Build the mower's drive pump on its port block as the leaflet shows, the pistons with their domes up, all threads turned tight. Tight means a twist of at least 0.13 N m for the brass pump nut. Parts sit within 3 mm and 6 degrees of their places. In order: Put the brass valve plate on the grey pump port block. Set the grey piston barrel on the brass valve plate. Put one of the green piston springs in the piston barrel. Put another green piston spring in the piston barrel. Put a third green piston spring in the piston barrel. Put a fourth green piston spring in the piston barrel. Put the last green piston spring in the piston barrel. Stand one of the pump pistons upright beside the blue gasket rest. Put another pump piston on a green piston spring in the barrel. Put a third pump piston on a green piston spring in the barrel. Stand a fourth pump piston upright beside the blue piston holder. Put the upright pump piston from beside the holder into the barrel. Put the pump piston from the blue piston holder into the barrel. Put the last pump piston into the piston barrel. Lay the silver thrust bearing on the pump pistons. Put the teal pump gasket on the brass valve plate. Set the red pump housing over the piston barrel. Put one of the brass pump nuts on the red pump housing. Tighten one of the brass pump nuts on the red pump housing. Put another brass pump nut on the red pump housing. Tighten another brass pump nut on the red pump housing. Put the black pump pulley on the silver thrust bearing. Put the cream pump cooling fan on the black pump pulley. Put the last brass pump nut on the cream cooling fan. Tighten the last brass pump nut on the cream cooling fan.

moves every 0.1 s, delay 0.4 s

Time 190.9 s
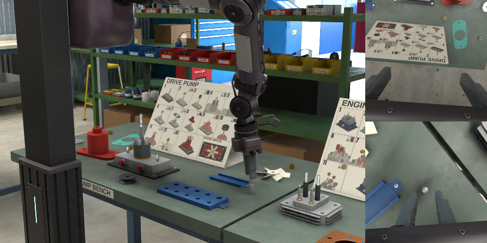C513 R550628615512599503518500402028e535500565 L491507740500600500428500569110e415432731

R499513500
R500516501
R498517499
R498513500
R499508500
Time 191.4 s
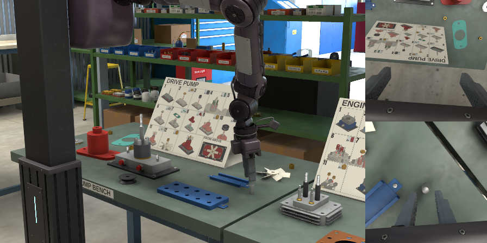C513 R550631615512599503518500402028e536501568 L491507740500600500428500569110e415432731

R499503500
R499501499
hold
R498499500499500500482
hold
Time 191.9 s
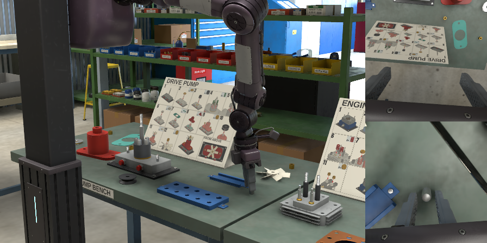C513 R550638615512599503518500402028e537506571 L491507740500600500428500569110e415432731

hold
hold
hold
hold
hold
